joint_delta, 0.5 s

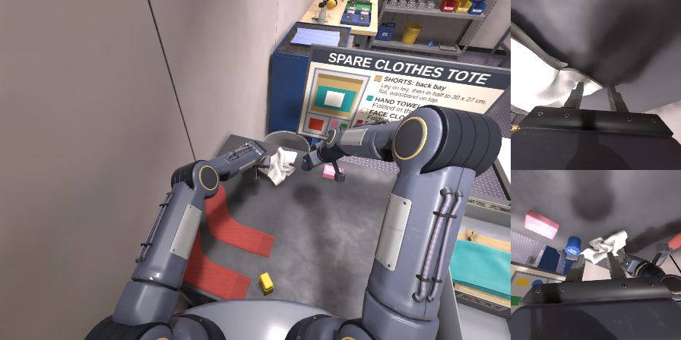R joints -9 42 -18 90 11 24 -41, 616 -203 171, 43 18 -88, -42 91 -2, 41. L joints -10 89 14 37 -59 38 39, 747 -11 18, 50 -5 -86, 9 100 -1, 45. Torso joints 573. Base. Head 0 49. Camera 51 -1 784, 66 0 -75, 0 -100 0

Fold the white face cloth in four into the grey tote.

R500500500499500501500500 L499506496496498500502496 B500500500 E500499
